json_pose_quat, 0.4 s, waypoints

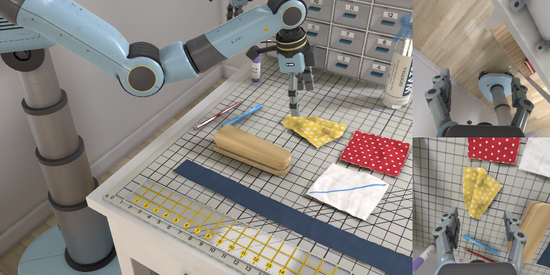R 625 -296 91, 21 -1 -98, -53 -84 -10, 83. L 615 241 31, 0 0 -100, 0 -100 0, 104. Camera 265 -1106 665, 13 78 -61, 98 -20 -4
{"right": {"position": [0.625, -0.296, 0.091], "rotation": [0.022, -0.954, 0.279, -0.103], "gripper": 0.083}, "left": {"position": [0.615, 0.241, 0.031], "rotation": [0.000, -1.000, 0.000, 0.000], "gripper": 0.104}}

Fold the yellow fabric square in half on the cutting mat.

{"right": {"position": [0.647, -0.333, 0.041], "rotation": [0.011, -0.925, 0.373, -0.068], "gripper": 0.014}, "left": {"position": [0.615, 0.241, 0.030]}}
